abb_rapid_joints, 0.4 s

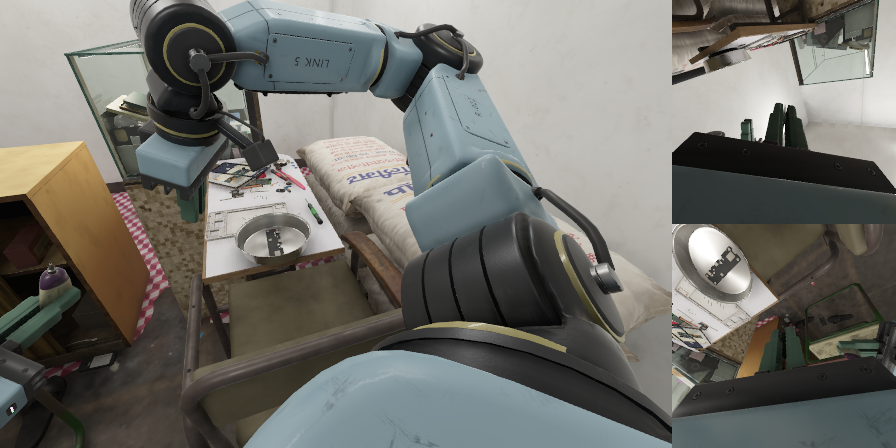R joints 134 68 -109 130 -84 88 -141, 375 -294 904, 37 -5 -93, -33 93 -18, 8. L joints 38 8 -44 99 -107 36 -62, 462 -150 836, 26 -97 -1, 84 22 50, 5. Torso joints 57. Camera 59 -80 1106, 36 -74 -57, -90 -44 0
T_ROB_R: MoveAbsJ [133.8,68.0,-109.1,130.0,-84.0,88.4,-141.3], vmax, fine, tool0;
T_ROB_R: g_MoveTo 7.9;
T_ROB_L: MoveAbsJ [38.0,7.5,-44.4,99.3,-107.2,36.0,-62.0], vmax, fine, tool0;
T_ROB_L: g_MoveTo 5.3;
Set_torso [56.7];

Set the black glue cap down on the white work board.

T_ROB_R: MoveAbsJ [133.4,74.9,-110.0,128.4,-84.3,94.4,-133.0], vmax, fine, tool0;
T_ROB_R: g_MoveTo 0.5;
T_ROB_L: MoveAbsJ [36.8,6.4,-42.8,99.2,-107.3,37.4,-53.2], vmax, fine, tool0;
T_ROB_L: g_MoveTo 0.4;
